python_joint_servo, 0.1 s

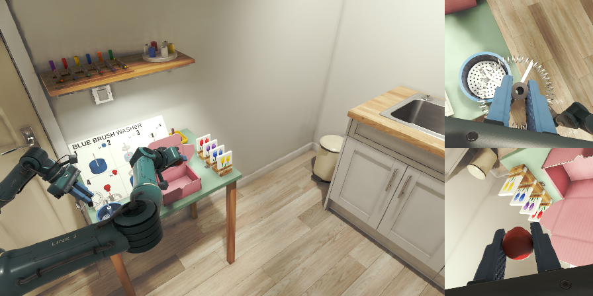R joints 91 29 -102 85 -139 48 -154, 680 -104 278, 80 13 -59, -53 63 -57, 28. L joints 18 23 -25 130 -139 96 -3, 401 83 204, 35 -45 -82, -78 -62 1, 17. Torso joints 483. Base. Camera 154 -716 900, 64 50 -58, 61 -79 -1
right.servo_j([1.584, 0.508, -1.772, 1.478, -2.431, 0.845, -2.693])
right.gripper.move(0.028)
left.servo_j([0.320, 0.401, -0.444, 2.266, -2.419, 1.676, -0.052])
left.gripper.move(0.017)
torso.move(0.483)
base.move(0.000, 0.000, 0.000)

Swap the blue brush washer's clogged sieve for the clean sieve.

right.gripper.move(0.018)
left.servo_j([0.329, 0.401, -0.441, 2.247, -2.412, 1.670, -0.061])
left.gripper.move(0.009)
